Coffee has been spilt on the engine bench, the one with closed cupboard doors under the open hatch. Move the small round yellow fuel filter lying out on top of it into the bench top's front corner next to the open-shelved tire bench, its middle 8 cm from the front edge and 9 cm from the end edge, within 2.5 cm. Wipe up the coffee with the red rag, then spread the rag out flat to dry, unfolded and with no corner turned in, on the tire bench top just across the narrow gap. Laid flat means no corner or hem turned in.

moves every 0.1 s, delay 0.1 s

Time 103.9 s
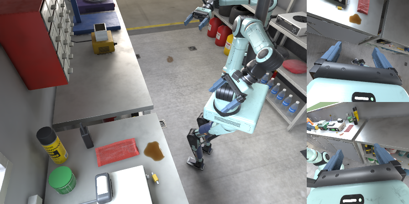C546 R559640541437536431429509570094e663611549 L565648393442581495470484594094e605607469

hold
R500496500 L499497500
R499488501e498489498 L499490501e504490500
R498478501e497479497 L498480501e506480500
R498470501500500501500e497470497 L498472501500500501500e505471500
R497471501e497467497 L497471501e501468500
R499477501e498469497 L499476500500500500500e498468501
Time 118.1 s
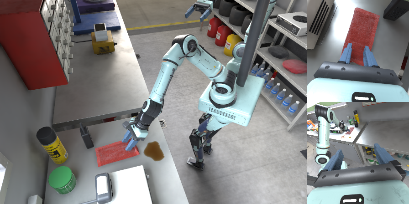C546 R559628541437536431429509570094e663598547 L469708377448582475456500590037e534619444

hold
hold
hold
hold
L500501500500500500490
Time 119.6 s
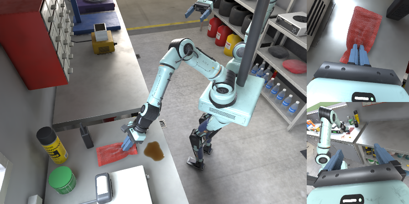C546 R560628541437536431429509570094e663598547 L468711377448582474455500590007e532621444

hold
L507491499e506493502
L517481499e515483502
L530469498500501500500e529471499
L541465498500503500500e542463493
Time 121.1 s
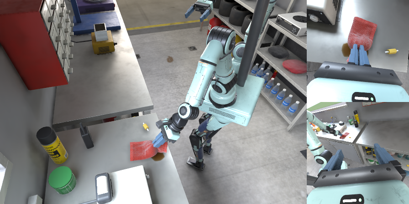C546 R559628541437536431429509570094e662598547 L505703376444582486477500597007e569601425

L490520478
L481513481
L473506495
L474503517
L481502534
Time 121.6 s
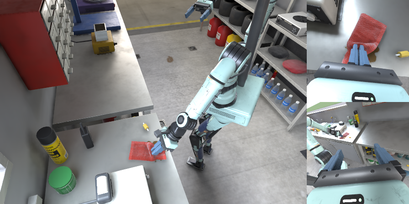C546 R560628541437536431429509570094e663598547 L501710372443582488479500598007e575608409

L499503536
L520503527
L531502505
L532501481
L523502463
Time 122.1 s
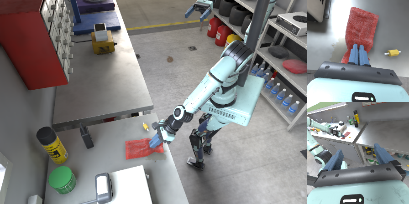C546 R560628541437536431429509570094e662598547 L502710381443581487479500598007e581606409

L511502454
L495501462
L478501477
L468501500
L465501521
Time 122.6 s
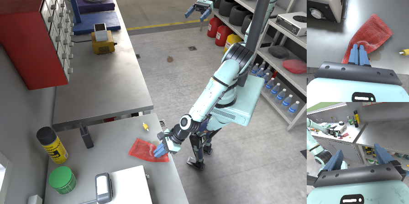C546 R560628541437536431429509570094e663598547 L504710368443581488479500598007e577608407

L474501538
L487502548
L506502542
L523503527
L521499505
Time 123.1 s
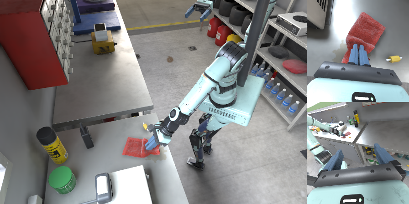C546 R559628541437536431429509570094e663598547 L496710380443581487479500598007e574607410

L505493486501501500500
L486479480500503499500
L473460484500505500500
L468444496500508500500
L469436506500509500500
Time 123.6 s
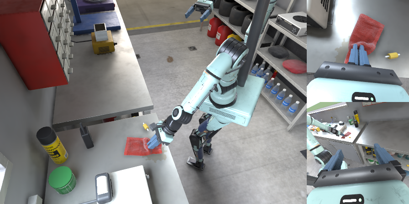C546 R559628541437536431429509570094e663598547 L496706377443582489481500598007e573605415

L470436516500512500500
L471438525500515499500
L472441533500518499500e487493538
L473443538500520500500e490495533
L477450537500518500500e494497524
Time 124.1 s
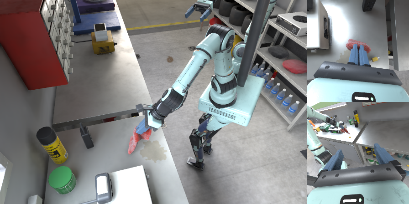C546 R559628541437536431429509570094e663598547 L485681383442582498497500600007e565600433

L482460530500515500500
L487473521500510500500
L493485512
hold
hold
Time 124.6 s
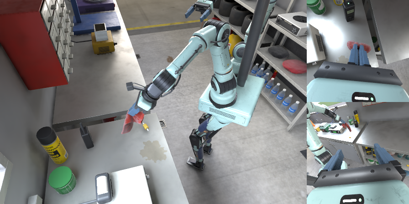C546 R559628541437536431429509570094e663599547 L478666395443582509516500599007e564599440

hold
hold
L500500499500501500500
hold
hold
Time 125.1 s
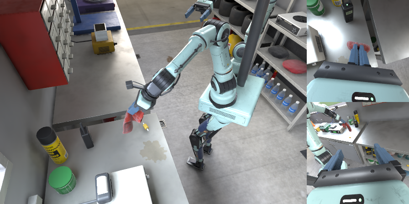C546 R559628541437536431429509570094e663598547 L478666395443582509516500599007e564599440

L500500500
hold
hold
hold
hold
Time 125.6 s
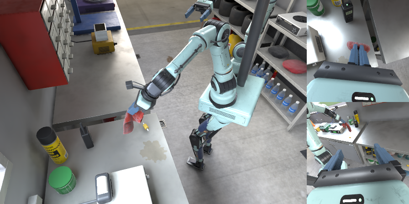C546 R559628541437536431429509570094e663598547 L478666395443582509517500599007e564599439

hold
hold
hold
hold
hold
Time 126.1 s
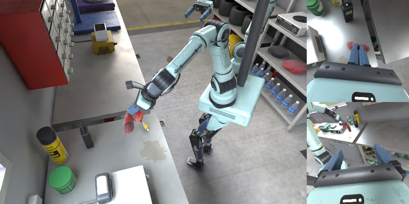C546 R559628541437536431429509570094e663598547 L478666395443582509517500599007e564599440

hold
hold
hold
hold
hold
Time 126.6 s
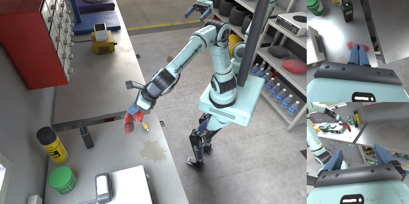C546 R559628541437536431429509570094e663598547 L478666395443582509517500599007e564599440

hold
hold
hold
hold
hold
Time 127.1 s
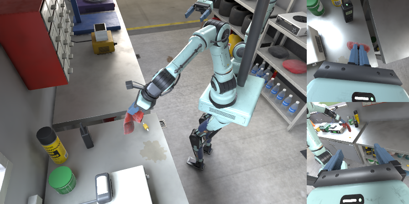C546 R559628541437536431429509570094e663598547 L478666395443582509517500599007e564599439

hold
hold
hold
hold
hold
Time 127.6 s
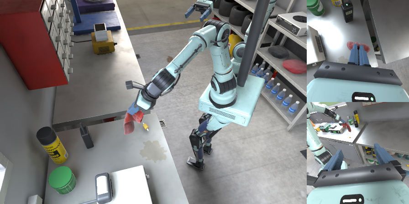C546 R559628541437536431429509570094e663598547 L478666395443582509517500599007e564599439

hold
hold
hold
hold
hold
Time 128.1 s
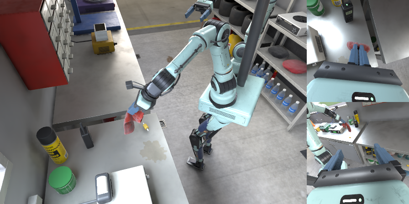C546 R559628541437536431429509570094e663598547 L478666395443582509517500599007e564599439

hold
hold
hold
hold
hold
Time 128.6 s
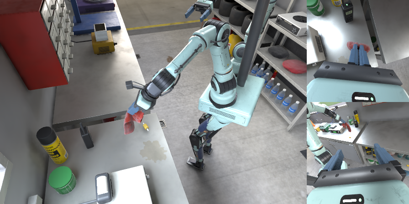C546 R559628541437536431429509570094e663598547 L478666395443582509517500599007e564599439

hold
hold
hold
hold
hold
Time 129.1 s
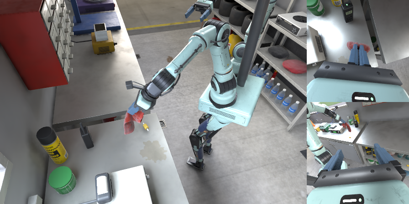C546 R559628541437536431429509570094e663598547 L478666395443582509517500599007e564599439

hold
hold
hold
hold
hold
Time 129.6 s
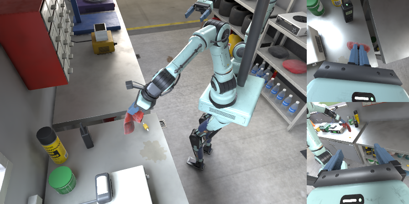C546 R559628541437536431429509570094e663598547 L478666395443582509517500599007e564599439

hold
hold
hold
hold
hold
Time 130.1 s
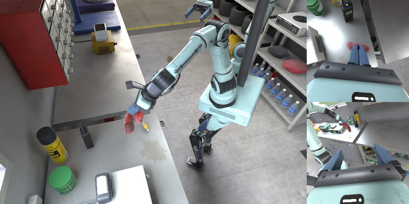C546 R559628541437536431429509570094e663598547 L478666395443582509517500599007e564599439

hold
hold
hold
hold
R494504498501500500460 L497501516500503500500
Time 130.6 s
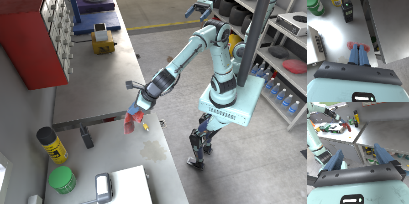C546 R559628541437536431429509570094e663598547 L478666395443582509517500599007e564599439

R487509496502500499460 L493502532500507500500
R476516494503501498460 L489503552500511500500
R468522492504501497480 L486504563500513500500
R462526491505501496500 L485504570500515500500
R460528489505501496500 L484504572500515500500e501498523
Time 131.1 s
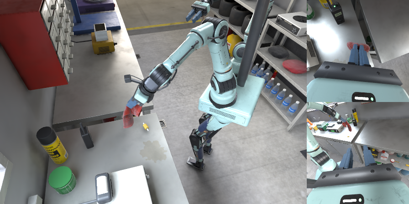C546 R554632540437539432429508570034e658598549 L475667408444582515526500597007e563599446

R458529489506501496500 L484504574500516500500
R458530489506502496500 L484504574500516500500
R457530489506502496500 L485504575500516500500
R457530489505502496500 L485505574500516500500
R457530488505501496500 L485505574500516500500
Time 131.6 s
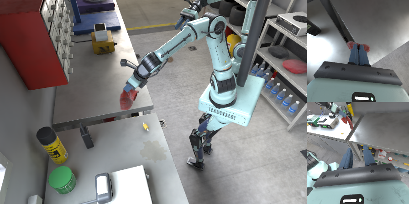C546 R537644536439547436431507572034e644598555 L469668436449582525545501589007e563598455

R457530489506501496500 L485505574500516500500
R457529488506501496500 L485504574501516500500
R457529489506502496500 L485504574501516500500
R458529489506502496500 L485504574501516500500
R458530489506502497500 L486505574500515500500
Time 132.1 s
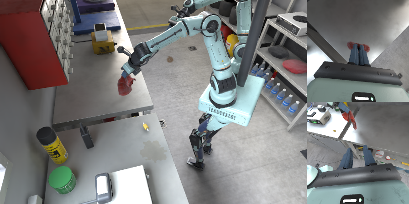C546 R520655531441555441432506573034e626600559 L464670465455582536563501578007e560600462

R457530489506501497500 L486505574500515500500
R457530489505501496500 L487508570500515500500
R457529489505501496500 L494518551500514500500
R457529488506502496500 L502531528500511500500
R458530488506502496500 L510540501501507500500
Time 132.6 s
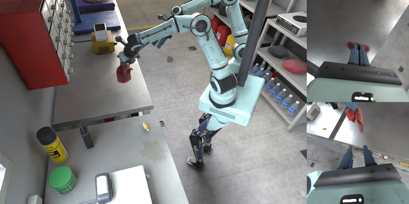C546 R502668527444563447433504575034e604607557 L459674494464582544578501562006e552607473

R458529488506502496500 L516543481
R458530489506502496500 L519543468
R458529489506501497500 L521543463e496498480
R459528489506501497500 L522542461
R463526490505501497500 L523540460
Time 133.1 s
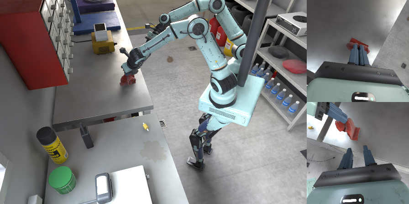C546 R487678523446570453435502576034e590615552 L464689487466582547581500559006e550606467

R470521492504501497500 L523534459
R478516494503501498500 L522528461
R487509496 L519525467
L515525475
R497502499 L509526484
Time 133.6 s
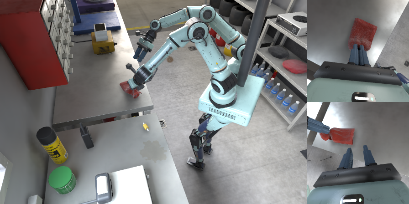C546 R475686520449574457436500577034e578624545 L473703471466582547581500559006e548607458

L505524491
L502518496
hold
hold
R500500500
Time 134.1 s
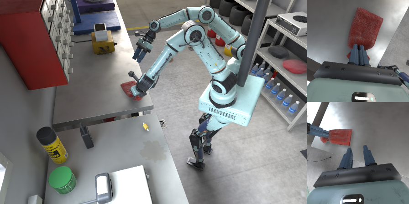C546 R475687520448574457436500577034e578624545 L474710468466581547581500558006e544609458

hold
hold
hold
L500504499499500499540
L500504499499500499540
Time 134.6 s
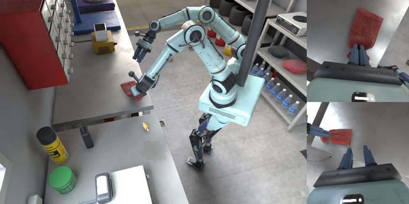C546 R475687520448574457436500577034e578624545 L474710468466581547581500558008e544609458

L500503500499500499531
hold
L500500500
L502490497
L504479494500499500500
